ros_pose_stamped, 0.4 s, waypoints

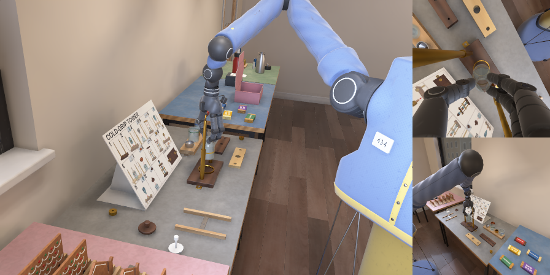R 391 -636 175, 0 0 -100, -18 98 0, 21, tips 0 -22 176, 15 21 177, -15 22 178. Base. Camera 1035 493 744, -45 -80 -40, -88 47 6
pose: {position: {x: 0.3914, y: -0.6356, z: 0.1751}, orientation: {x: 0.092, y: -0.996, z: 0.000, w: 0.001}}
gripper: {position: 0.0208}
thumb: {thumb_x: 0.0000, thumb_y: -0.0222, thumb_z: 0.1760}
index: {index_x: 0.0152, index_y: 0.0206, index_z: 0.1773}
middle: {middle_x: -0.0152, middle_y: 0.0216, middle_z: 0.1779}
base: {forward: 0.0000, left: 0.0000, turn_left: 0.000}

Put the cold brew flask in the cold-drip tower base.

pose: {position: {x: 0.3920, y: -0.6365, z: 0.1393}, orientation: {x: 0.092, y: -0.996, z: 0.000, w: 0.001}}
gripper: {position: 0.0059}
thumb: {thumb_x: 0.0000, thumb_y: -0.0132, thumb_z: 0.1721}
index: {index_x: 0.0152, index_y: 0.0148, index_z: 0.1746}
middle: {middle_x: -0.0152, middle_y: 0.0129, middle_z: 0.1756}
